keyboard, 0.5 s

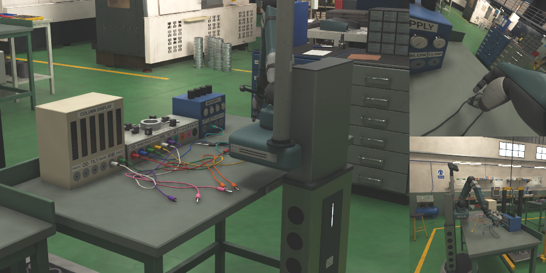R 208 682 2603, -19 97 12, 20 -8 98, 6, tips 15 32 124, 16 62 126, 6 43 75. Base. Camera 767, 0 28 96, 100 0 0

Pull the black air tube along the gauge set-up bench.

> d66 f26 w54 i3 e13 j6
